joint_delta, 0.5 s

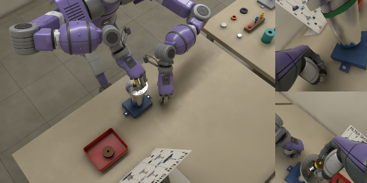R joints -14 131 64 125 83 -63 66, 492 -120 201, 0 0 -100, 98 21 0, 36, tips 15 21 124, 21 72 125, 4 72 125, -13 73 122. L joints 105 31 -79 110 47 -71 50, 531 -10 19, 0 0 -100, -87 50 0, 11, tips 15 -33 124, 24 -59 125, 6 -60 126, -10 -41 60. Torso joints 314. Base. Camera 1044 -469 1142, -45 29 -84, 57 82 -2

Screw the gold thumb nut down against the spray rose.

R488588532500496487592501t500500500i500499500m500500500r500500500 L502499501501500498501489t501494499i500503499m500502499r500500500 T499 B500500500
